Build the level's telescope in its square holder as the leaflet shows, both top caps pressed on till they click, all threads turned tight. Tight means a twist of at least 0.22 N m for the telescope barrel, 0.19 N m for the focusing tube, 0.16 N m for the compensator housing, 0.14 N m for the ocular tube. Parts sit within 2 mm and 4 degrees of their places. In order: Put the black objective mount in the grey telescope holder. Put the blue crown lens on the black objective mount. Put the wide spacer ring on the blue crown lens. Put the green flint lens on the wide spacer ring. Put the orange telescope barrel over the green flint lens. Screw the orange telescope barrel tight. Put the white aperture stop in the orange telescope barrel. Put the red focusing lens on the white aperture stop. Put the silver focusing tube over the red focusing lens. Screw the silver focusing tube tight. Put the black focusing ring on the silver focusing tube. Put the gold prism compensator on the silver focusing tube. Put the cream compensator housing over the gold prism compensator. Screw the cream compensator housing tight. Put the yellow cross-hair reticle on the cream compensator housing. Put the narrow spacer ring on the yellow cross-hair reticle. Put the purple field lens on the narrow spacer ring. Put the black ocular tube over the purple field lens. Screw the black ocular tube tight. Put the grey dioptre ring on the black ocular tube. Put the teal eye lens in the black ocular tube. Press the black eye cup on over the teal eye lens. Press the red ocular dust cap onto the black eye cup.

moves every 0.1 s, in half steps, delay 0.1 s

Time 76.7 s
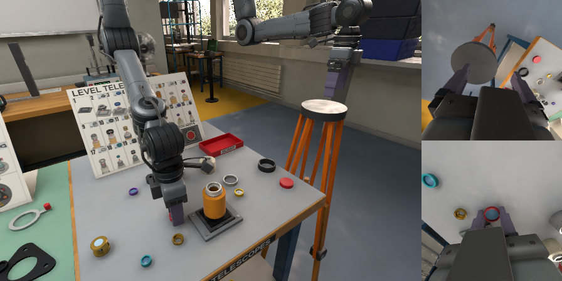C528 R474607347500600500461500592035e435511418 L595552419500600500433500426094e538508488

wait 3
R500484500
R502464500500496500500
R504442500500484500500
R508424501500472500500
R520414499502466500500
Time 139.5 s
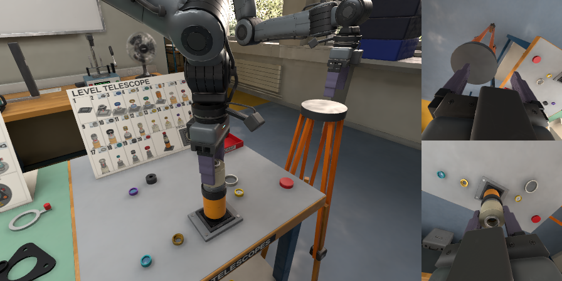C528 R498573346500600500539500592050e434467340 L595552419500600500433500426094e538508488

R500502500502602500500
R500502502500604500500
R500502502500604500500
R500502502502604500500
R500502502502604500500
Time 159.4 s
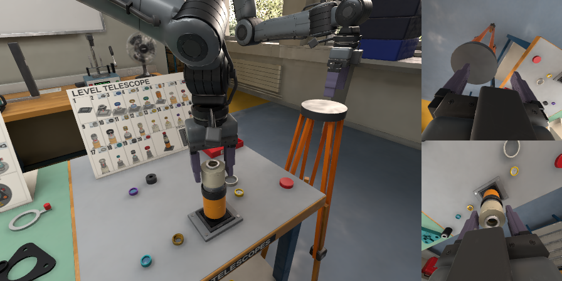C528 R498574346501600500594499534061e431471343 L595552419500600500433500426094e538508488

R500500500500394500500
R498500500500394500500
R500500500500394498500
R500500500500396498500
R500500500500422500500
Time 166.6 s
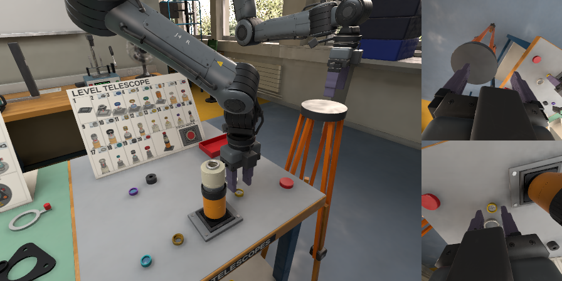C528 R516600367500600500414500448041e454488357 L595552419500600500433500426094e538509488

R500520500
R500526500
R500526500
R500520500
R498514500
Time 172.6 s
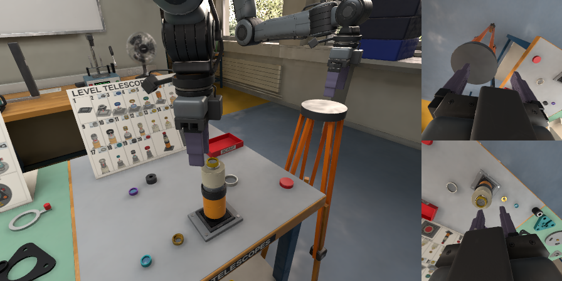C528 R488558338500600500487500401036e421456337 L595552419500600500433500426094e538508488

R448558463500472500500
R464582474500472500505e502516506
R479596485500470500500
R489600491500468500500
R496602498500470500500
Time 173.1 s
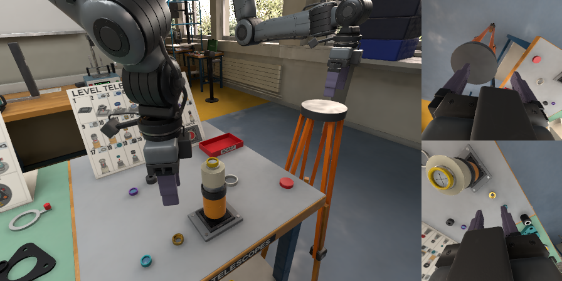C528 R477578331499600500515501401041e423462339 L595552419500600500433500426094e538508488

R500592500498472498500
R500574502498478498500
R498554500500484500500
R502536500500492500500
R502520500498496500500
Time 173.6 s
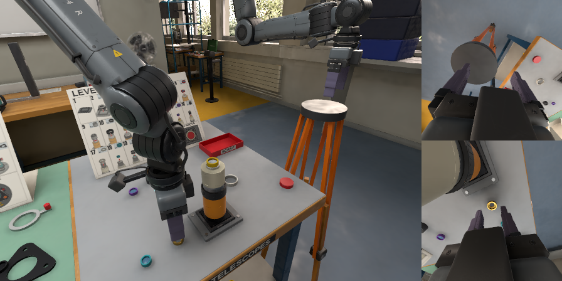C528 R477599330500600501536501407041e431472343 L595552419500600500433500426094e538508488

hold
hold
hold
R500514500
R498528500
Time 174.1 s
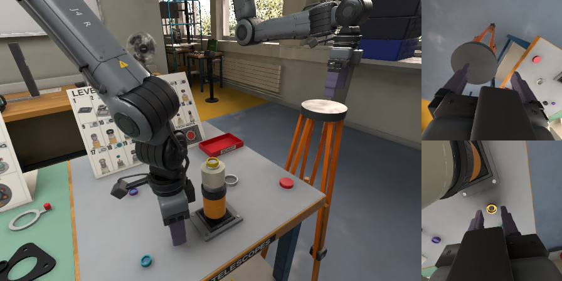C528 R477602330500600500536500407041e432473344 L595552419500600500433500426094e538508488

R498530502
R500524502
R500512500
hold
R500500498
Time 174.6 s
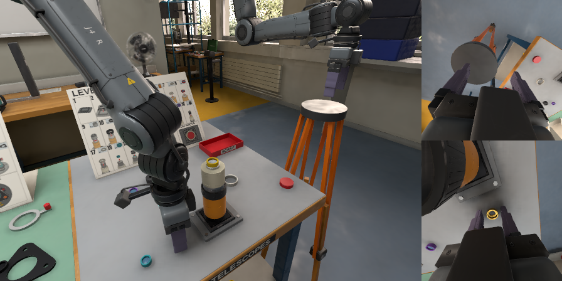C528 R477607331500600500536500407041e435477346 L595552419500600500433500426094e538508488

R500500498500502500481
R500500500
hold
hold
hold
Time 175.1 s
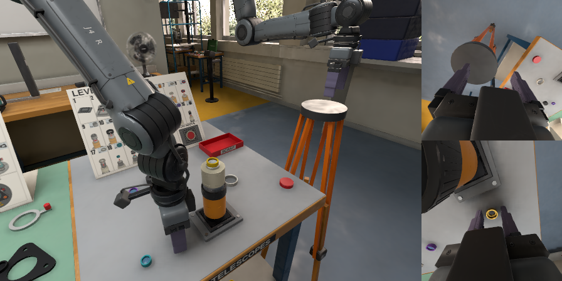C528 R477607330500600500536500407034e435477346 L595552419500600500433500426094e538508488

hold
hold
hold
R500482500500498500500
R500462500500494500500e483468481
R500434498500482500500
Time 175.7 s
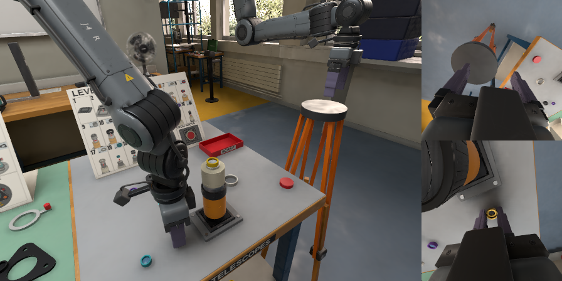C528 R477603331500600499538500407025e433474344 L595552419500600500433500426094e538508488

R500410500502472500500
R500396500502466500500
R502392500500462500500
R508390505500462500500
R513394511502462502500
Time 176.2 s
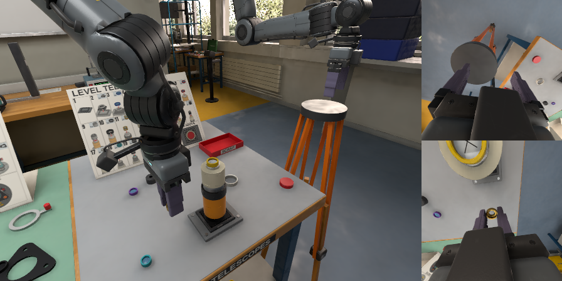C528 R477578331500600499562499421025e423460338 L595552419500600500433500426094e538508488

R529404520500462502500
R546420529500464500500e515470487
R561448542502466500500
R571472549500468502500
R565490546500472502500
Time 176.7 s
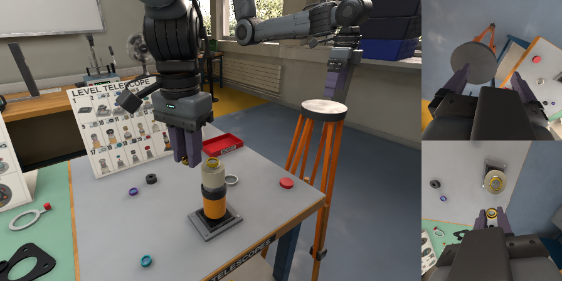C528 R490557340500600499586500449025e427451334 L595552419500600500433500426094e538508488

R552500537500480500500
R531506520500490500500
R513508509500496500500
R504506502
hold
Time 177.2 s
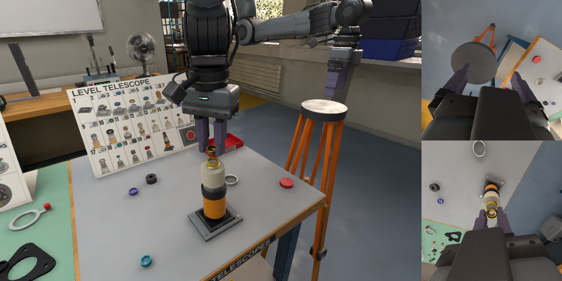C528 R498558346500600499591500458025e435454334 L595552419500600500433500426094e538508488

R500500500
hold
R500502500
R500510500
R498520500
R498522502
R500518502
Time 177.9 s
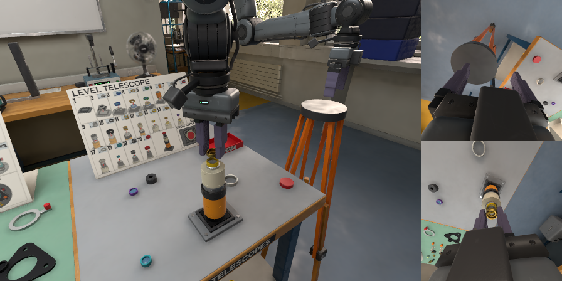C528 R498561345500600499591500458025e435455335 L595552419500600500433500426094e538508488

R502512500
R500508500
hold
R500502500
hold
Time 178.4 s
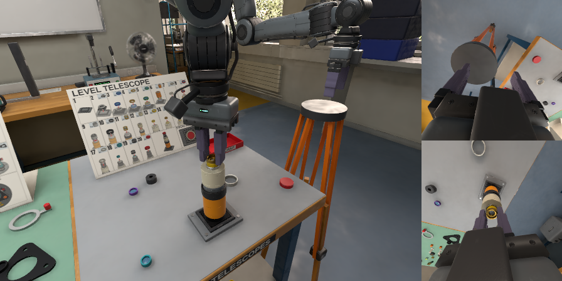C528 R498563346500600499591500458025e435456335 L595552419500600500433500426094e538508488

hold
R500502500500500500511
hold
hold
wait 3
R500490500
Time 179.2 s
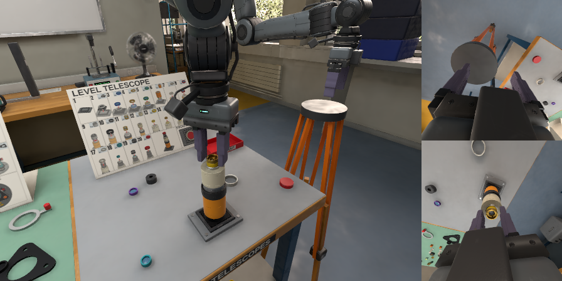C528 R498563346500600499591500458036e436456335 L595552419500600500433500426094e538508488

R500474500500498500500
R492460503500492500500
R477454509500484500500
R455470517500476500500
R434502528500470500500e446484503
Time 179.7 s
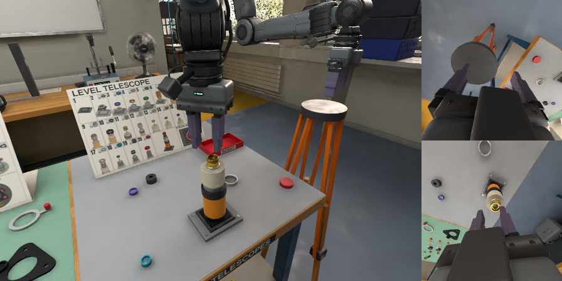C528 R493554348500600499595500469036e429451334 L595552419500600500433500426094e538508488

R420532535502466500503e443492508
R417548537502464500500e443500512
R418556535500464500504e449504515
R420560535500462500500
R420560535500462500500
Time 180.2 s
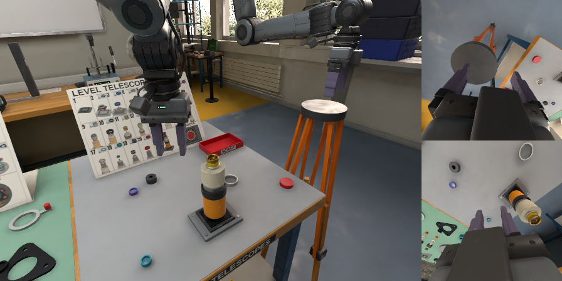C528 R471567357500600500600500503040e415451337 L595552419500600500433500426094e538508488

R420560535500464498500
R420560535500462498500
R420560535500462500500
R424564533500462500500
R428566529500464500500
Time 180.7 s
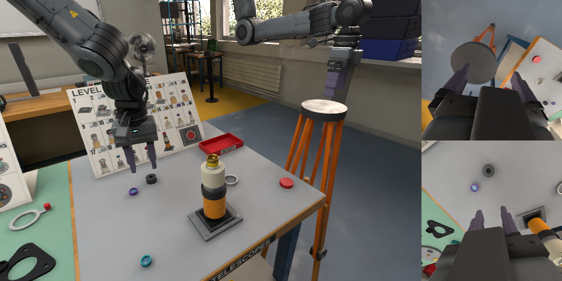C528 R449584367500600500593500537040e407455342 L595552419500600500433500426094e538508488

R440566524500466500500
R459562519500472498500e516532507
R477550513500480498500
R492534503500488500500
R498520500
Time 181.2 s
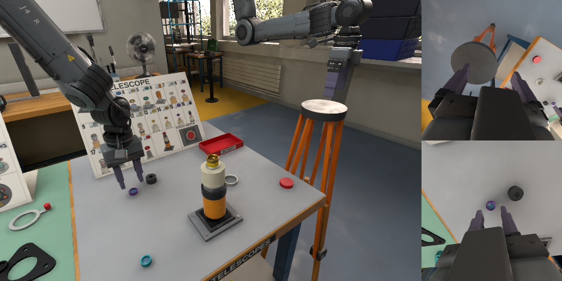C528 R439599371500600500582500557040e409462344 L595552419500600500433500426094e538508488

hold
R500500500
hold
hold
R498508500
R498518500
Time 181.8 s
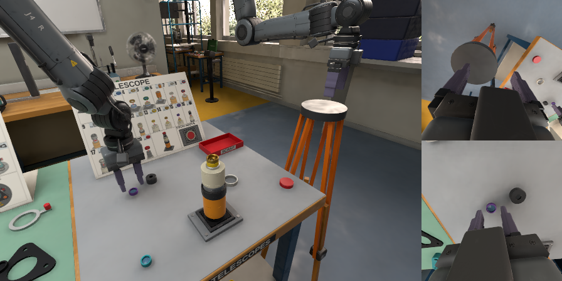C528 R439600371500600500582500558040e411464344 L595552419500600500433500426094e538508488

R498524500
R498526500
R500520502
R500514500
hold
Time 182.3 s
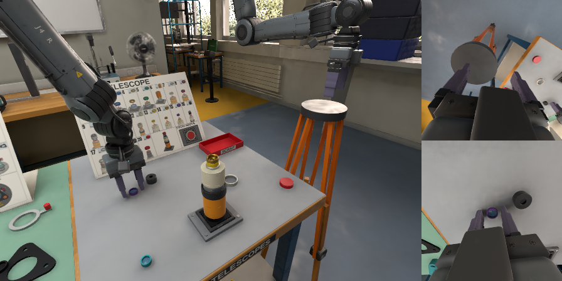C528 R438606371500600500582500558040e413468346 L595552419500600500433500426094e538508488

hold
R500500502500500500481
hold
R500500500
hold
hold
